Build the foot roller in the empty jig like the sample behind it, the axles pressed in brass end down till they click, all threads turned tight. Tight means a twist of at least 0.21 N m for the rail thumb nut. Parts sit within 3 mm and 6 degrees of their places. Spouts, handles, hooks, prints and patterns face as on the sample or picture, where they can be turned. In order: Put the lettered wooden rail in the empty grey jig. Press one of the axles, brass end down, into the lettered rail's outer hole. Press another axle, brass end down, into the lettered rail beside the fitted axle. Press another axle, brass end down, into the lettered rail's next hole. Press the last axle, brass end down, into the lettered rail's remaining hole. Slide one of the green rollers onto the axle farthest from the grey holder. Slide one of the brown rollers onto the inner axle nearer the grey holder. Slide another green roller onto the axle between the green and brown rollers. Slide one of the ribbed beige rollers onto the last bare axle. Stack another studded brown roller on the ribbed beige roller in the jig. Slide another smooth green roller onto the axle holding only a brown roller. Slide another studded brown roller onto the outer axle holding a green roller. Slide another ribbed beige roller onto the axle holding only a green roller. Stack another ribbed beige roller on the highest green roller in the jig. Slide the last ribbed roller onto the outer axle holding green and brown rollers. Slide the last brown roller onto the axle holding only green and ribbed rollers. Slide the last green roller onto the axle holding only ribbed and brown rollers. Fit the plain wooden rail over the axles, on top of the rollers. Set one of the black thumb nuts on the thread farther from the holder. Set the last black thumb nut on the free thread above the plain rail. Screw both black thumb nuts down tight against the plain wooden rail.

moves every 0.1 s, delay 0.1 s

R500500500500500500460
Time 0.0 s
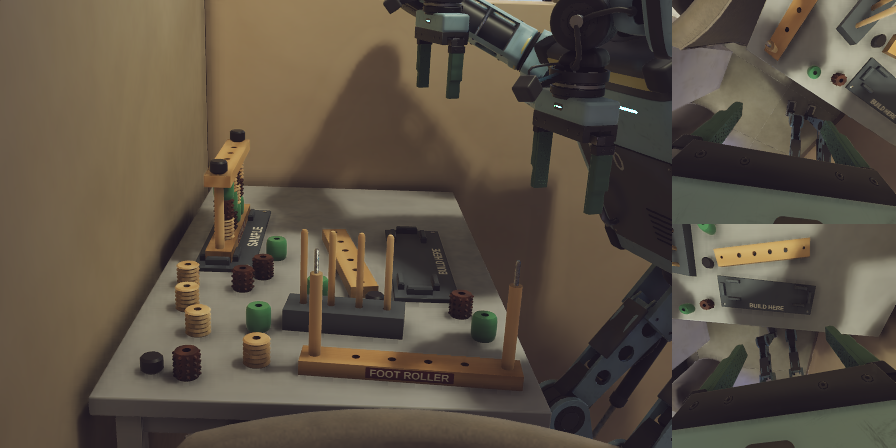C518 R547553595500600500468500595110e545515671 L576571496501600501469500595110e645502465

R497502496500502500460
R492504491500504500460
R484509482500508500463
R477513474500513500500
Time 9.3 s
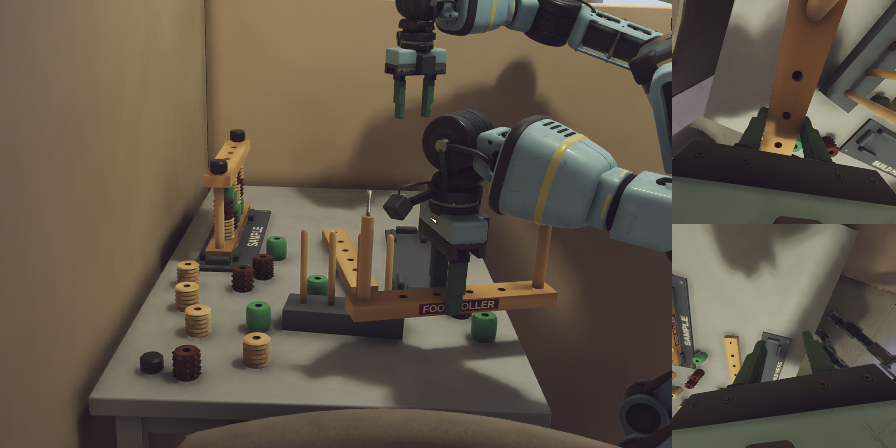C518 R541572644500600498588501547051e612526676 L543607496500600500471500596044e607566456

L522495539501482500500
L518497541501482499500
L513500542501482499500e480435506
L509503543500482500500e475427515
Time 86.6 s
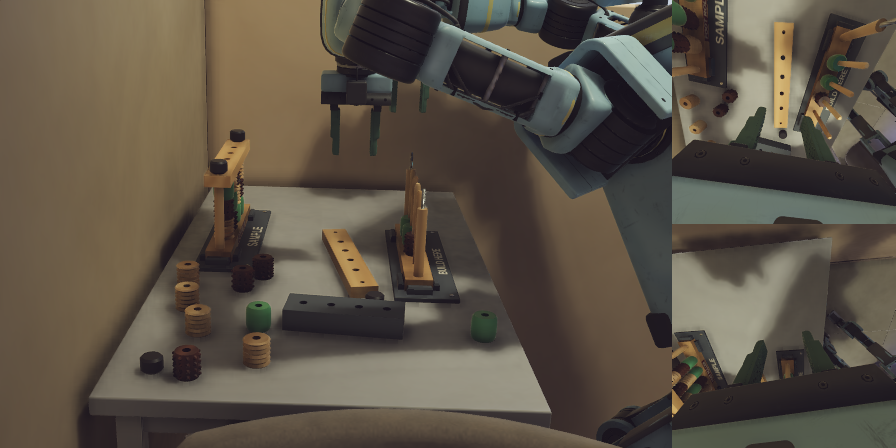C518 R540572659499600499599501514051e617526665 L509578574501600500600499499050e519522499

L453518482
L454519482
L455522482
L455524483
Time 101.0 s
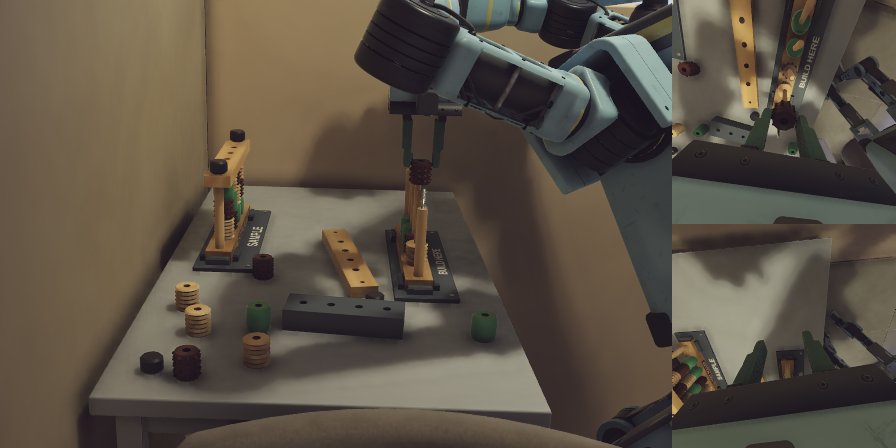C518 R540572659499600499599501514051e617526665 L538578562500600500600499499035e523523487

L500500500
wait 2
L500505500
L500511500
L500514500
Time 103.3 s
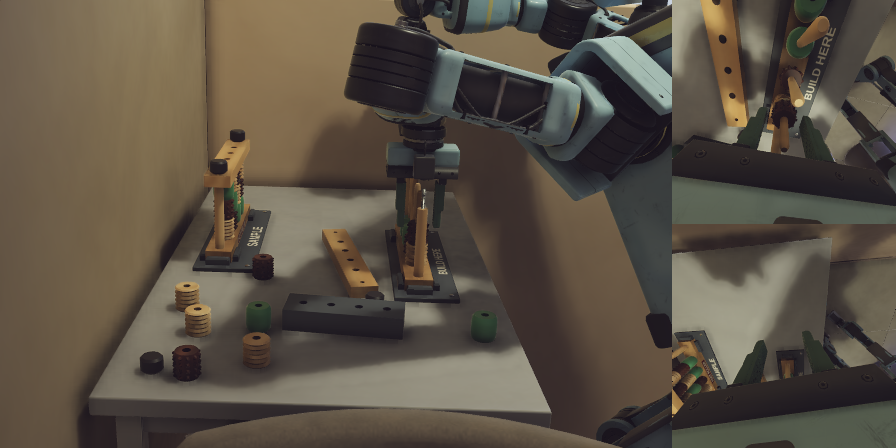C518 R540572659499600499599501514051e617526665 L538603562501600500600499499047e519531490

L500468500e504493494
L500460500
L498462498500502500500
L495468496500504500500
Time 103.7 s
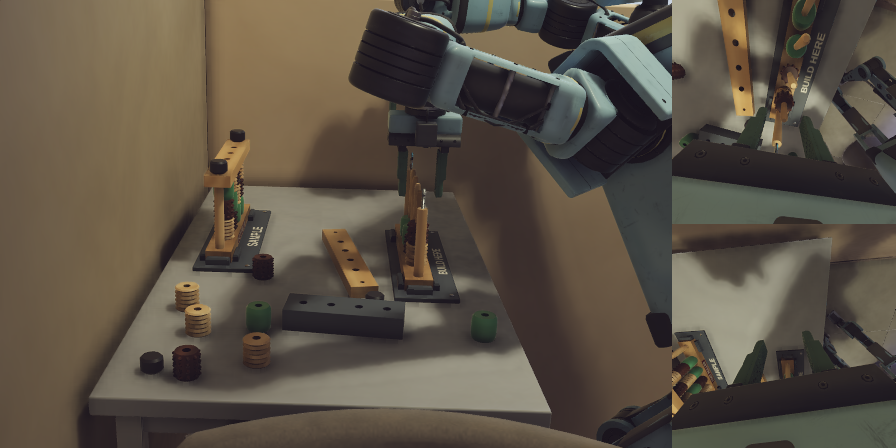C518 R540572659499600499599501514051e617526665 L538588562500600500600500499047e521527488

L486474488499507500500
L476480479499510500503
L467489472500512500500
L462499468500513500500
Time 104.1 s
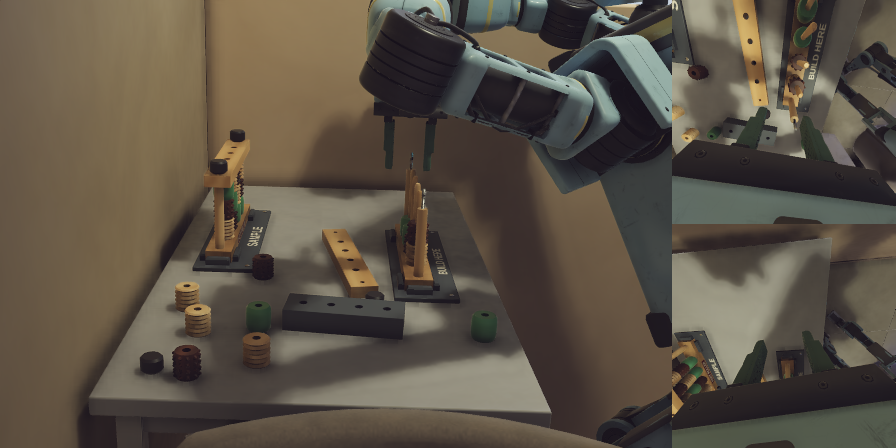C518 R540573659499600499599501514051e617526665 L530577556501600500599499486050e524528481

L461510467500514500500
L461517468500514500500
L463523469499514501500
L465527470499514501500
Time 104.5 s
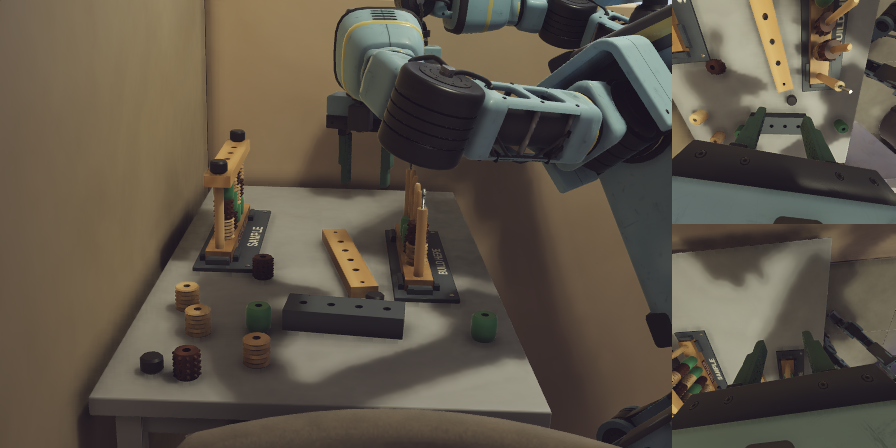C518 R540572659499600499599501514051e617526665 L513582542502600500594499466050e529540469

L466530471499514501500
L466532471500513501500
L467532472500513501500
L467533472500514501500
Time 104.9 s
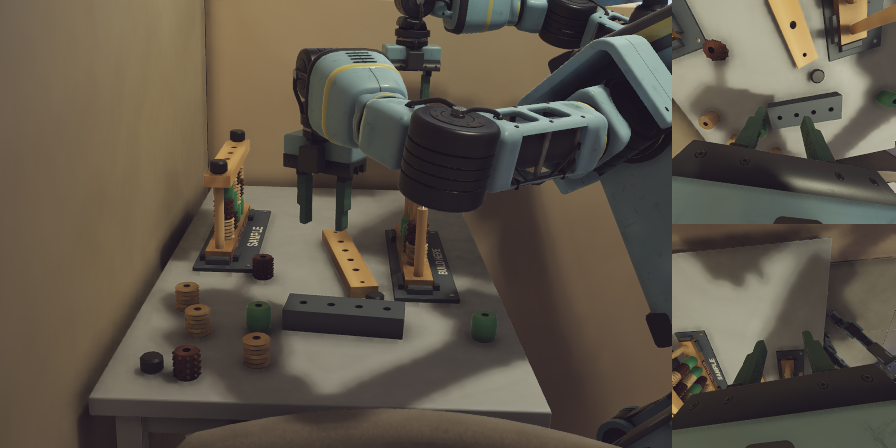C518 R540572659499600499599501514051e617526665 L499596529501600500585499447050e533550462

L467532473499514501500
L468530473499514501500
L472525477500512501500
L478519481500509501500
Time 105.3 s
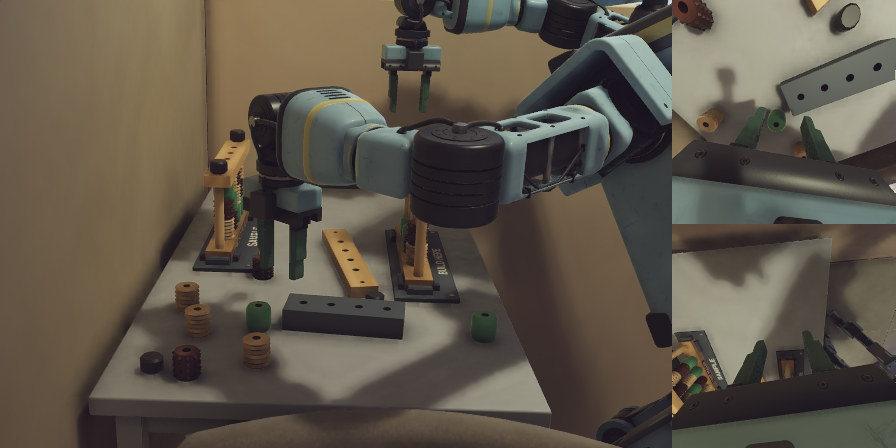C518 R540572659499600499599501514051e617526665 L485609517501600500572499431050e536554460

L484512487499506501500
L490506493500503500500
L496502497500501500500
hold
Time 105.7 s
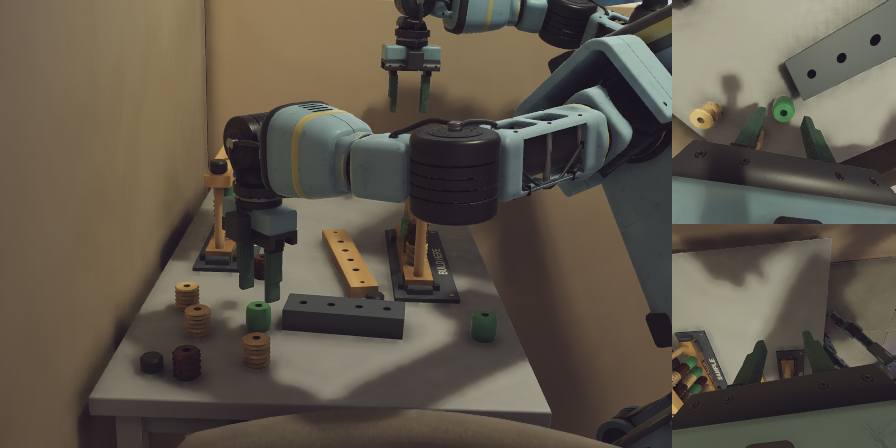C518 R540572659499600499599501514051e617526665 L479614512501600500566499425050e535554461

L500500500
hold
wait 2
L500506501
L500512501
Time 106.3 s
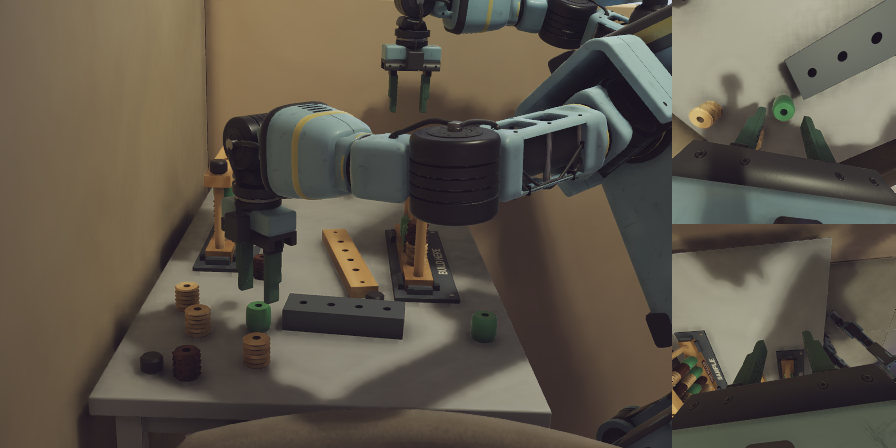C518 R540572659499600499599501514051e617526665 L479614512501600500566499425050e535554461

L500514500
L500512500
L500507500
hold
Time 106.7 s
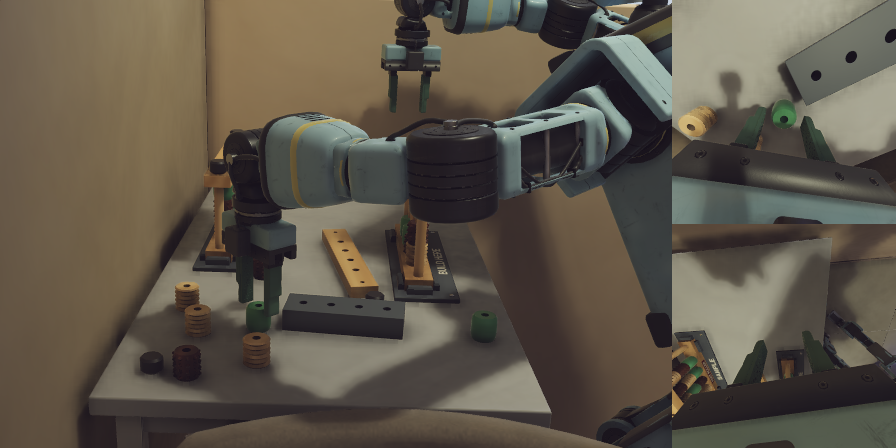C518 R540572659499600499599501514051e617526665 L479619512501600499566499425050e535554461

hold
L500500500500500500473
hold
hold
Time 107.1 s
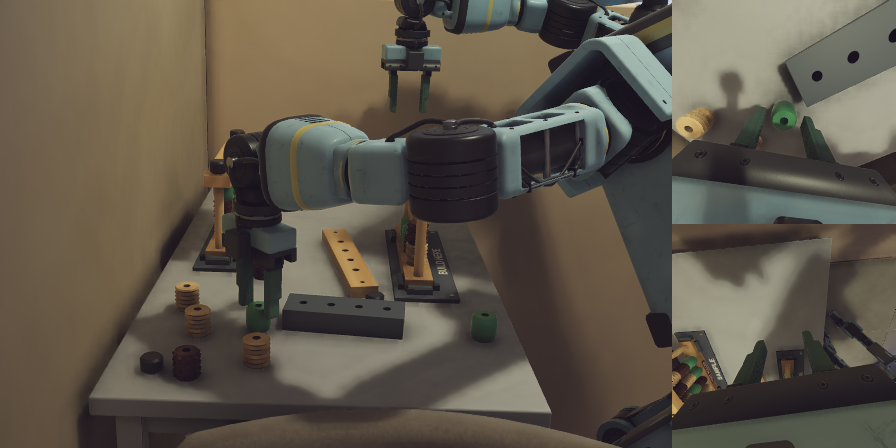C518 R540572659499600499599501514051e617526665 L479620512501600500566499425046e535554461

hold
hold
hold
L500491500
L500480501500499500500
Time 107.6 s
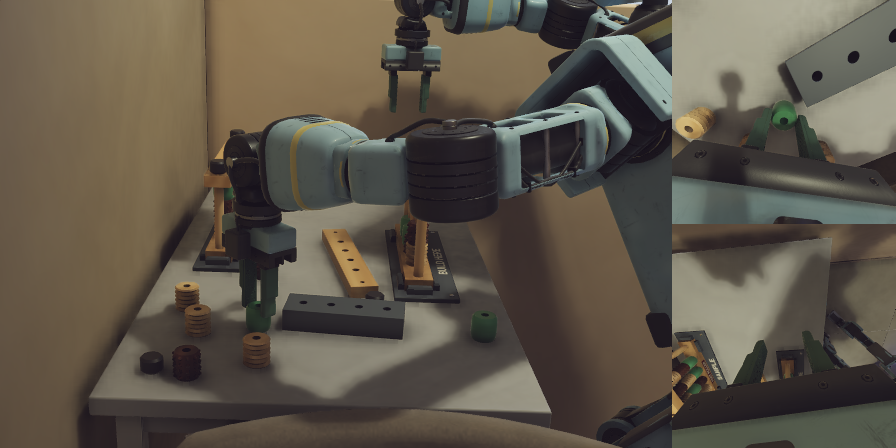C518 R540572659499600499599501514051e617526665 L479620512501600500566499425034e535554461

L502469508500495500500
L505462517500491500500
L509461527500489500500
L513463533500488500500
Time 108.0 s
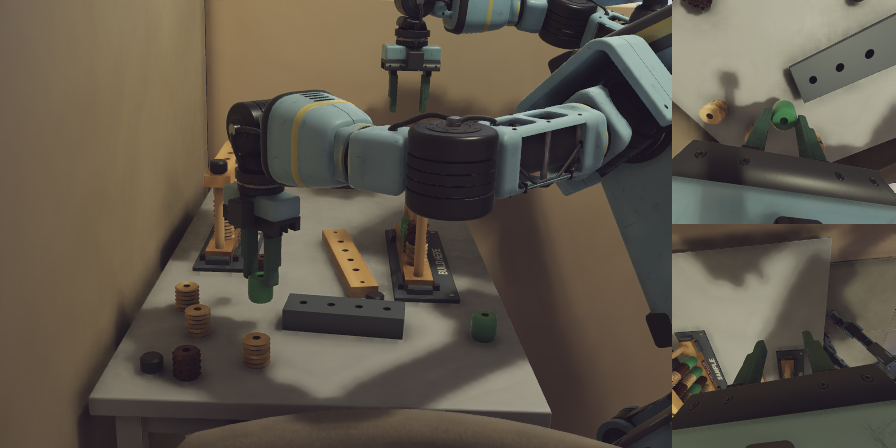C518 R540572658499600499599501514051e617526665 L480607516501600500572499430034e534552462

L518467537500488500500e488483513
L523471538500488500500e488484515
L527475538500487499500
L529477538501487499500
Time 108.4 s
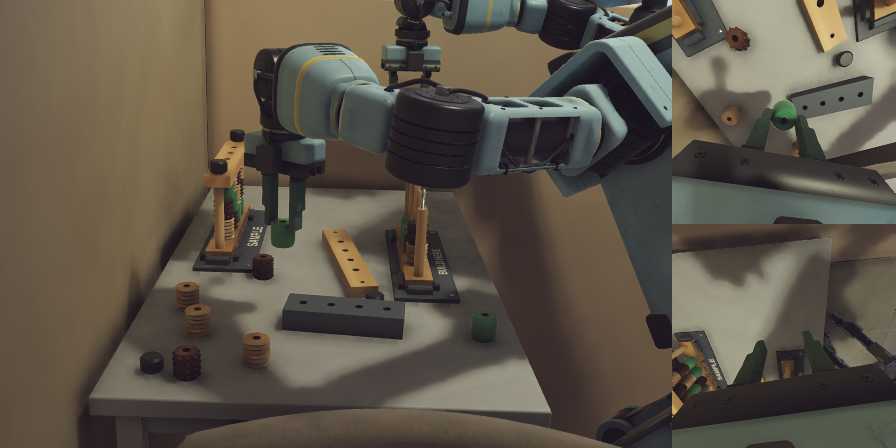C518 R540573659499600499599501514051e617526665 L487593531500600499583499445034e529545468

L532481536501488499500
L535483535500487500500
L539485534500487500500
L541488532501487500500e493483519
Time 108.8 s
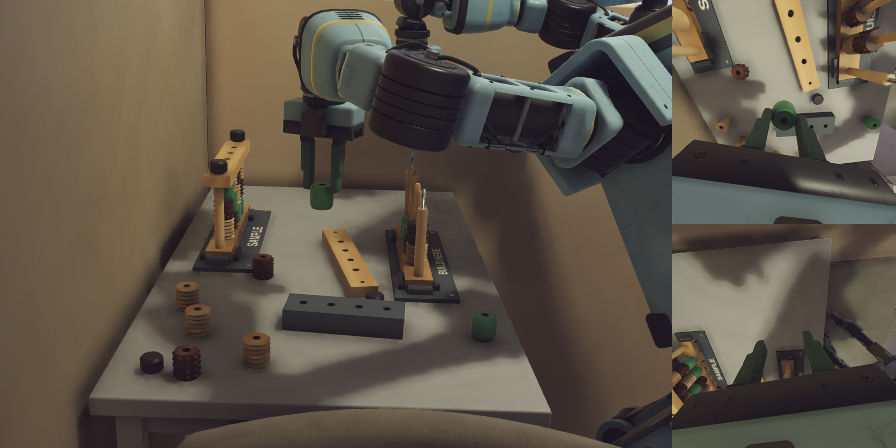C518 R540573659499600499599501514051e617526665 L501584547500600499592499462034e525536475

L542491530501488499500e493485520
L543494529500488499500
L543495529500487499500
L542496529501488500500
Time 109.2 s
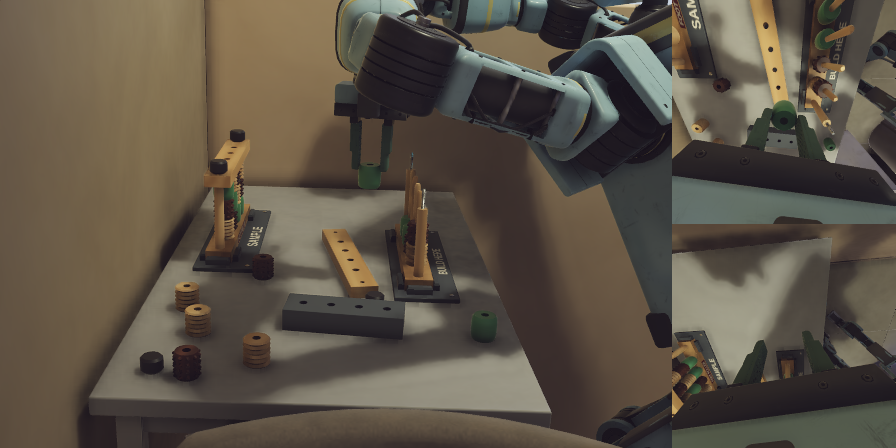C518 R540573658499600499599501514051e617526665 L520579561500600499598500480034e522527485

L535498525501490500500
L527499520500492499500
L517500514500494499500
L509500509
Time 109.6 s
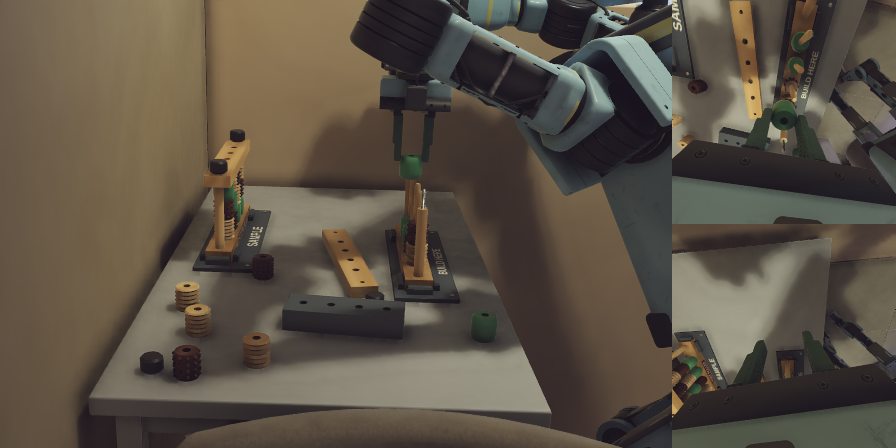C518 R540572659499600499599501514051e617526665 L536578572500600499600500496034e521517497

L504500504501499500500
hold
L500500500
hold
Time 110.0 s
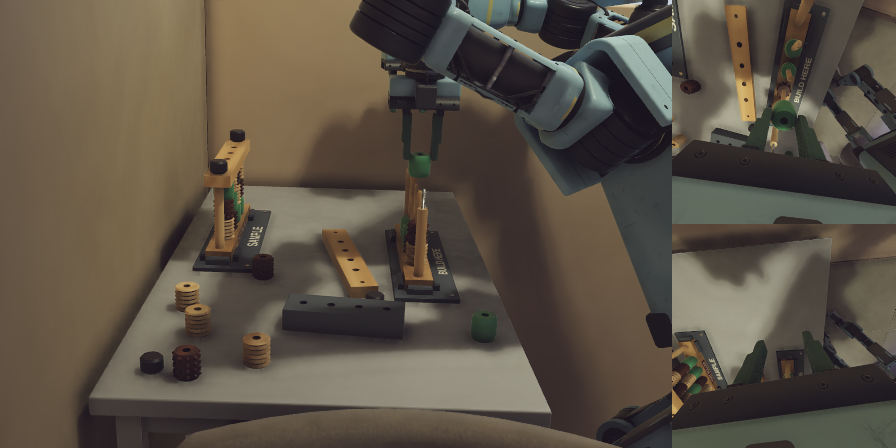C518 R540572659499600499599501514051e617526665 L538578574500600500600500499034e521516500

hold
L500505500e497506501
L500511500e496507501
L499514499
L499515500
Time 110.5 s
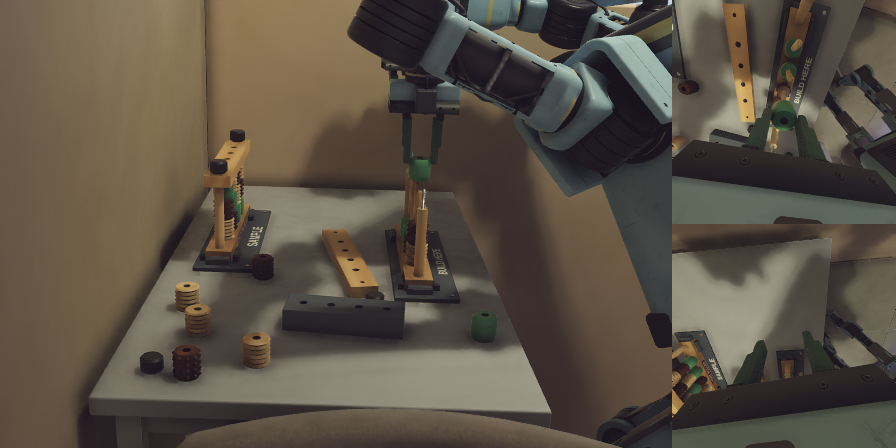C518 R540572659499600499599501514051e617526665 L538580574501600500600499498034e521517500

L500523500
L500531500
L500534500
L500534500
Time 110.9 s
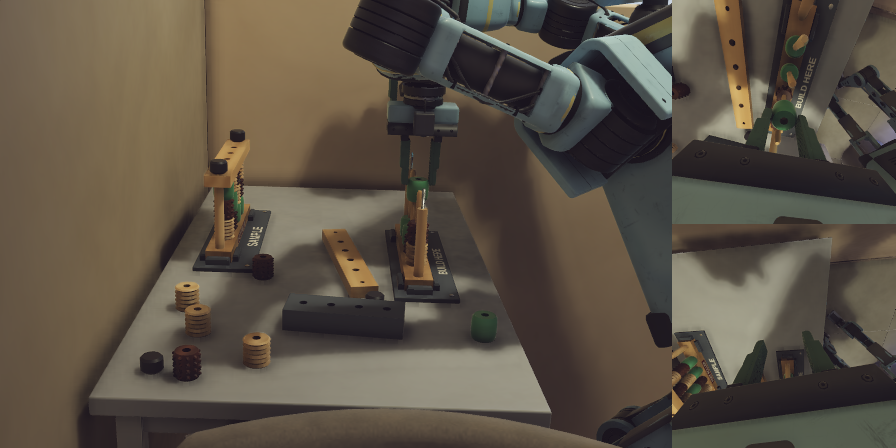C518 R540572659499600499599501514051e617526665 L538590574500600500600499499034e519520501

L500527500e495511506
L501519500e496510504
L500509500
hold
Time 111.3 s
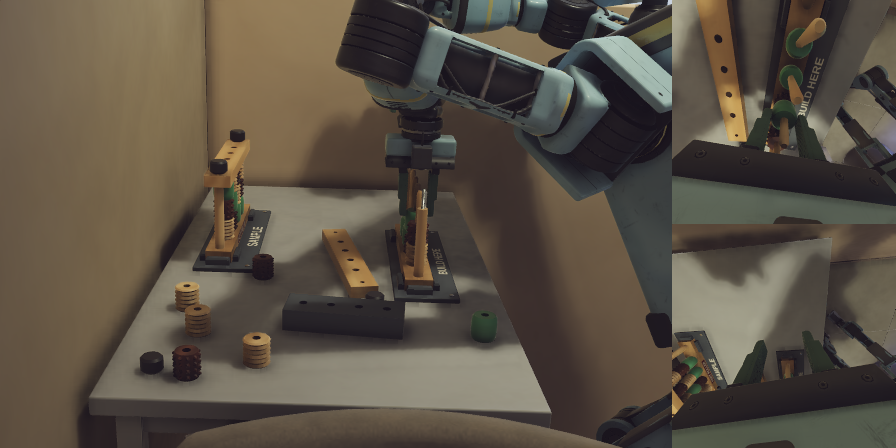C518 R540573659499600499599501514051e617526665 L538603574501600500600499499034e517525504

hold
hold
L500500500500499500513
hold
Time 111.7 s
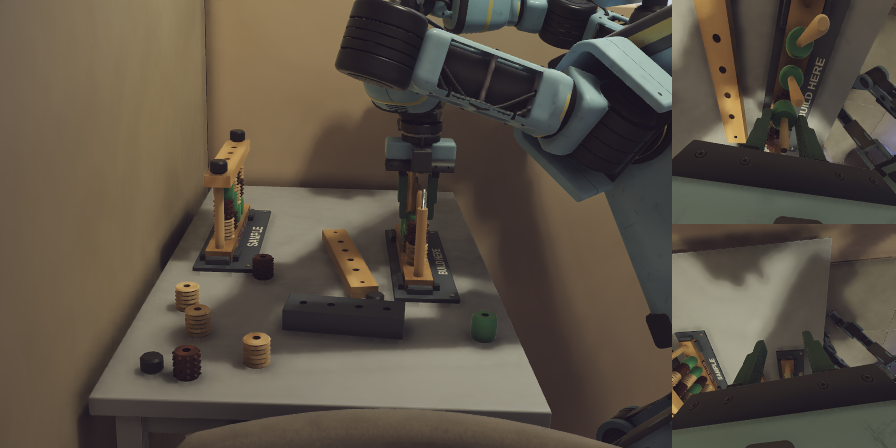C518 R540572659499600499599501514051e617526665 L538603574500600500600500499034e517525504

hold
hold
L500498500
L500490500
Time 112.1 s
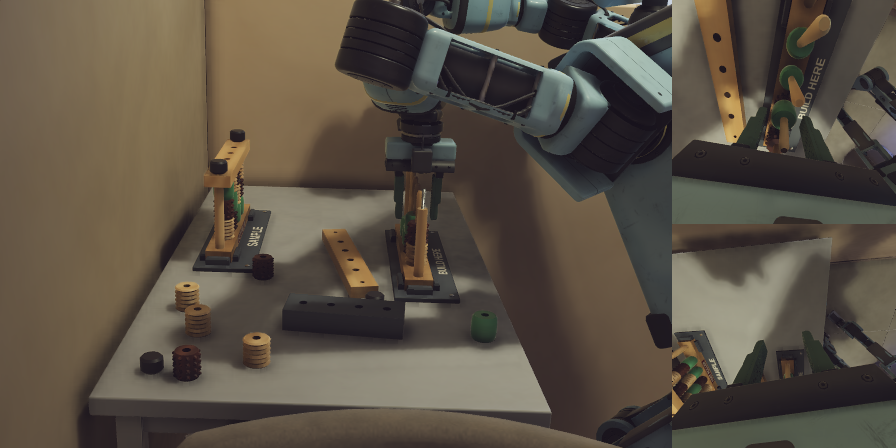C518 R540572659499600499599501514051e617526665 L538603574500600500600500499047e517525504

L500480500
L500468500
L500460500
L498462499499499500500
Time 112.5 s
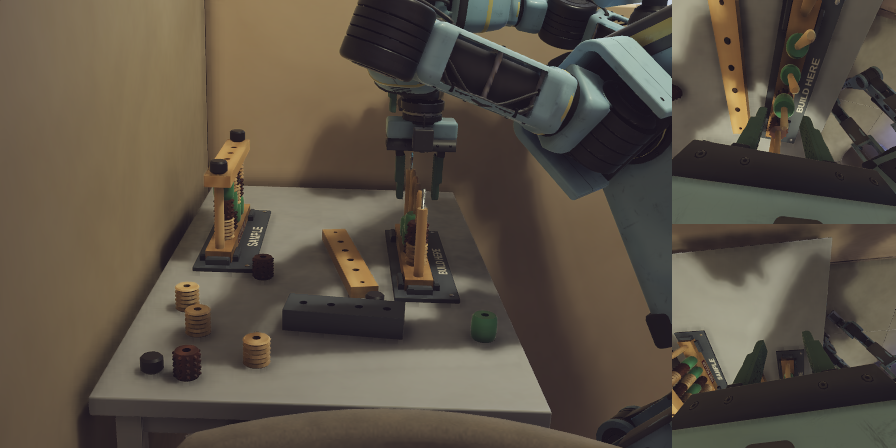C518 R540572659499600499599501514051e617526665 L538592574500600500600500499047e518522502

L493468498499496500500e505492493
L481474496500493500500e503500489
L468480493500490500503
L457489491500489500500
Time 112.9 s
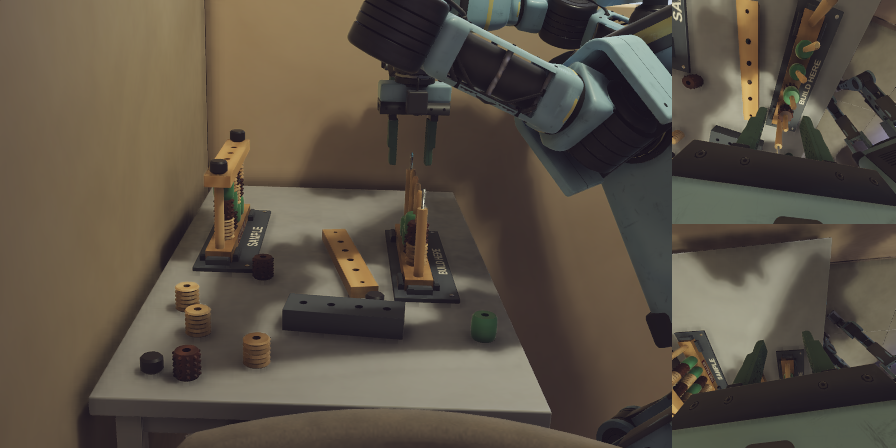C518 R540572659499600499599501514051e617526665 L532579573500600500600500507047e521518498

L452499490500488500500
L451511489500487500500
L451520489500486500500
L454527490500487500500
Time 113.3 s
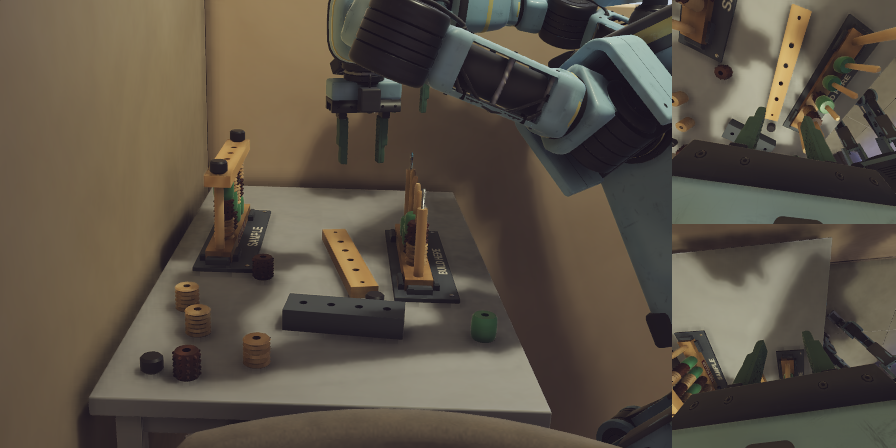C518 R540572659499600499599501514051e617526665 L512580568501600500597499526050e521522492

L457531491500488501500e494516501
L459535491499492501500
L461537492
L464538493
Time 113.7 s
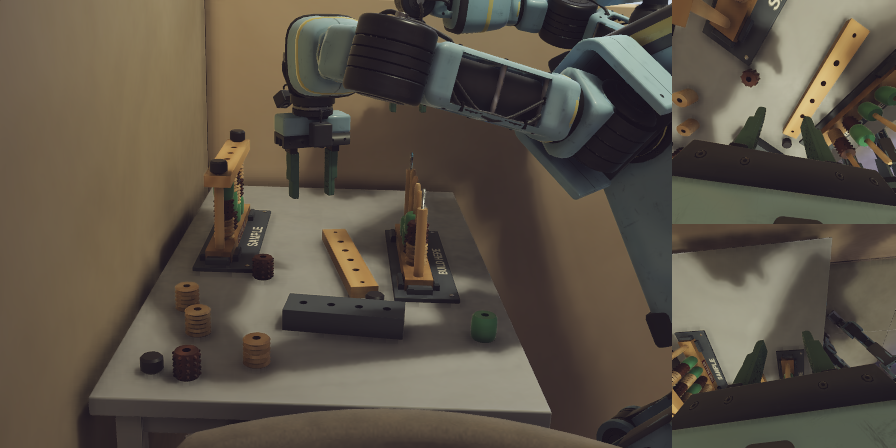C518 R540572659499600499599501514051e617526665 L493594564502600499592499540050e519528493

L467538493
L471533494
L477526495
L486517498
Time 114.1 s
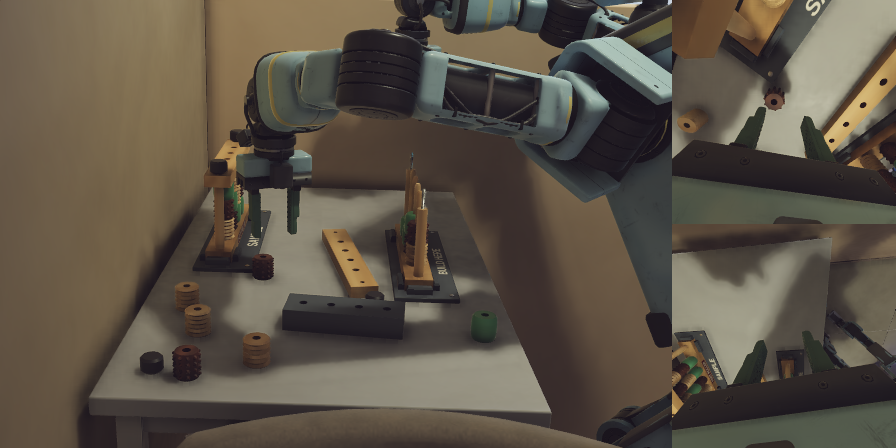C518 R540572659499600499599501514051e617526665 L479610561501600499592499540050e516534497

L492510499
L496504499
hold
hold
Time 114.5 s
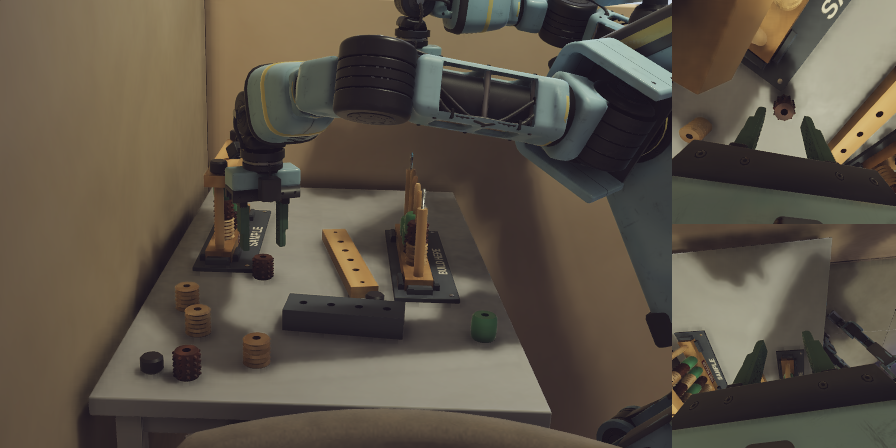C518 R540572659499600499599501514051e617526665 L476614560501600499592499540050e515536499

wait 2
L500507501
L500513501
L500515500
L500512500
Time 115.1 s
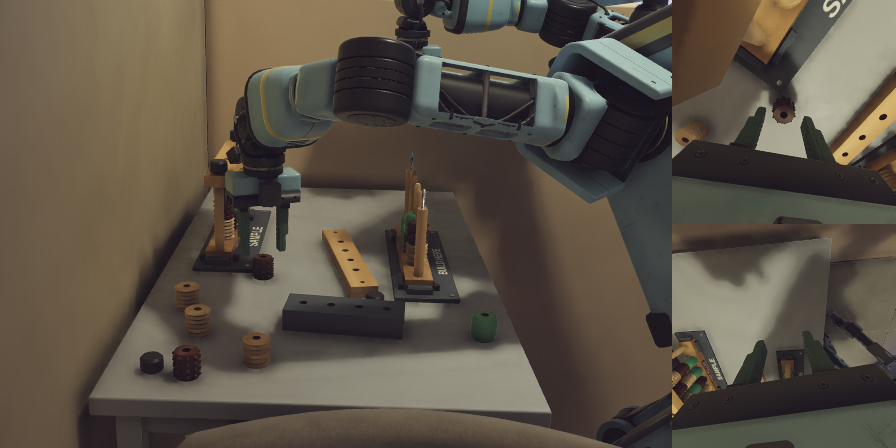C518 R540572659499600499599501514051e617526665 L476616560501600499592499540050e515537499

hold
hold
L500500500501500500472
hold
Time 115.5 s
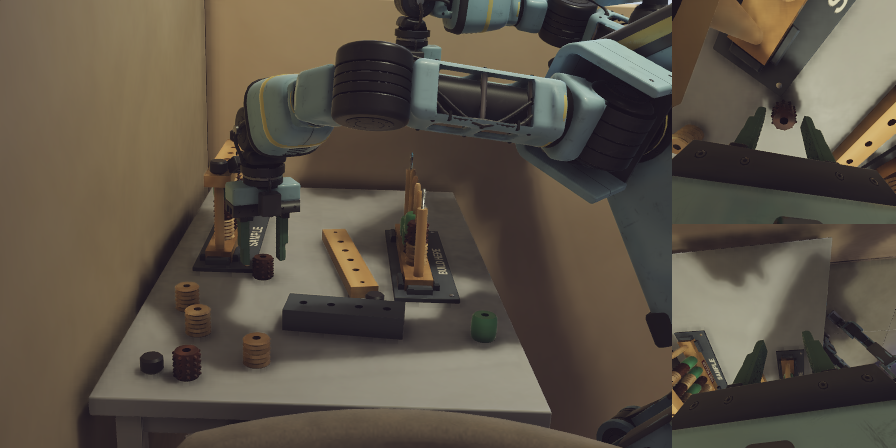C518 R540572659499600499599501514051e617526665 L476619560501600499592500540050e514538500

L500500500500500500500
L500500500
hold
hold
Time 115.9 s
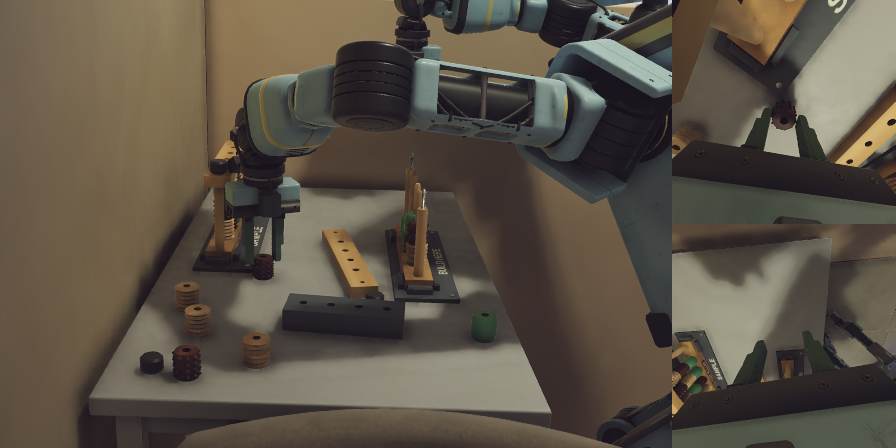C518 R540572659499600499599501514051e617526665 L476620560501600500592499540035e514538500

L500492500
L500481500
L500469500
L501461500e504490493
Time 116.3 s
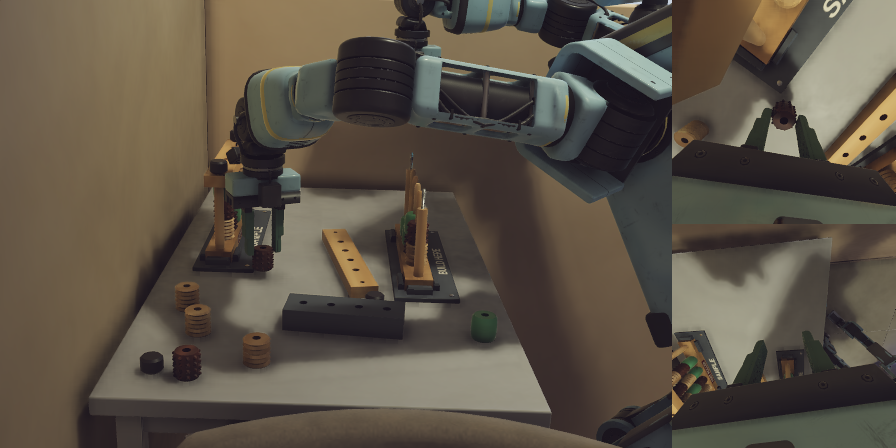C518 R540572659499600499599501514051e617526665 L476614560501600500592499540035e515536499

L505459503500504500500e504490494
L510461506500508500500
L519464512500510500500
L528468517499511500500
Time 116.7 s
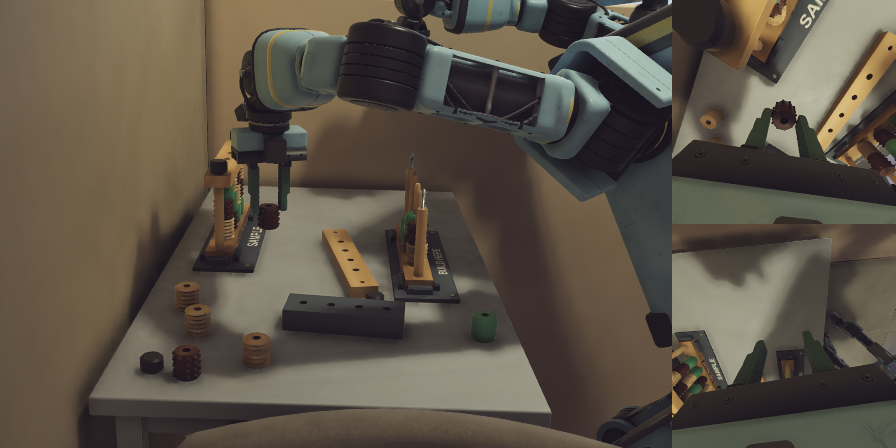C518 R540572659499600499599501514051e617526665 L479596562500600500595500532035e517531496

L535472521499512500500
L538477522500512499500
L540482523500512499500
L542485524500512499500
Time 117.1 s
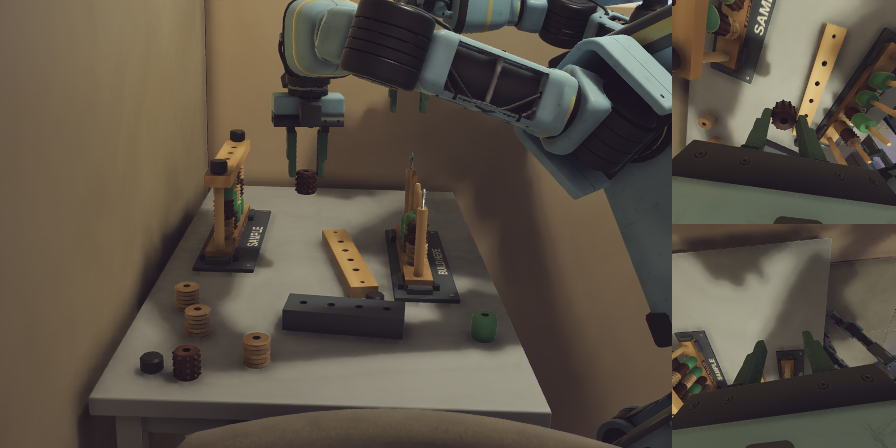C518 R540572659499600499599501514051e617526665 L494585571500600499599500515035e518525498

L542488525500511500500e500491515
L542491525500509500500
L543493525500505499500
L543494526
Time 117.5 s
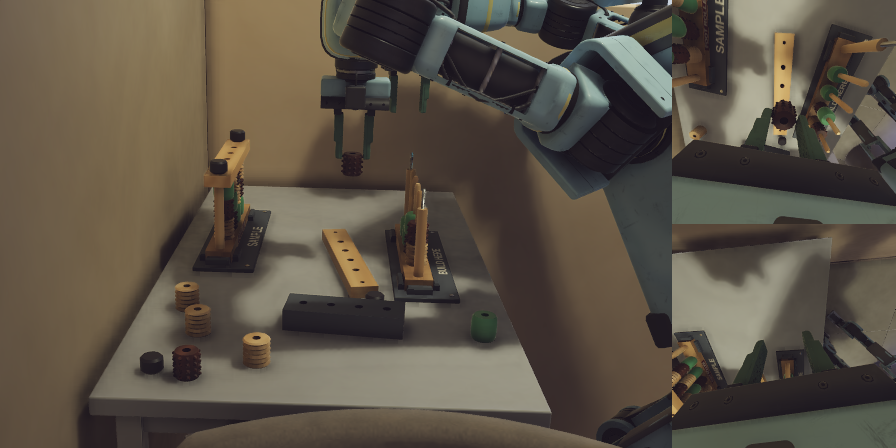C518 R540572659499600499599501514051e617526665 L513580582500600499600500499035e518520505

L543496525
L540498524
L534499520
L526500515e502495518
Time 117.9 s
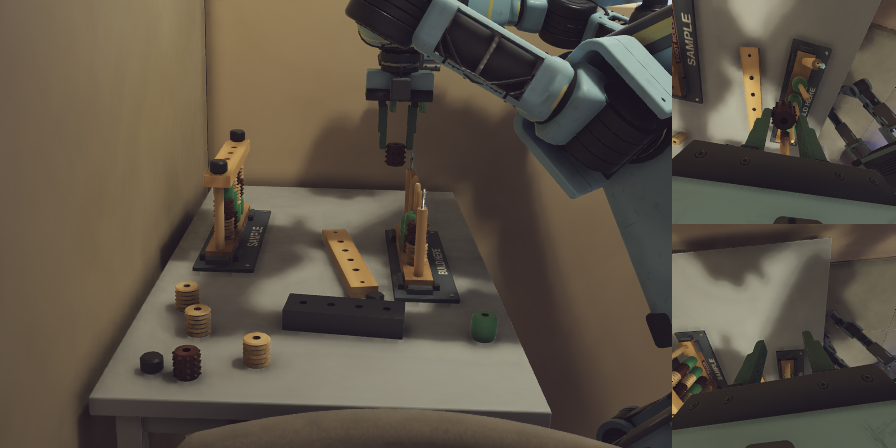C518 R540572659499600499599501514051e617526665 L531578593501600499600499499035e520513517

L517500510
L510500506
hold
hold
